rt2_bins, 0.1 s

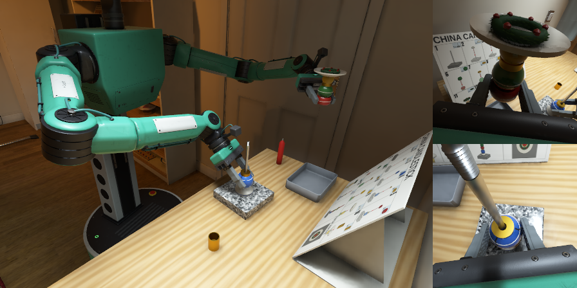R 674 -98 77, 70 1 -72, 1 -100 1, 52. L 816 145 294, 54 -79 -30, -83 -56 1, 45. Base. Camera 910 -691 541, -44 76 -48, 86 51 2

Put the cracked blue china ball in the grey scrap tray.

0 128 128 134 128 128 128 157 128 128 128 128 128 128 174 128 128 128
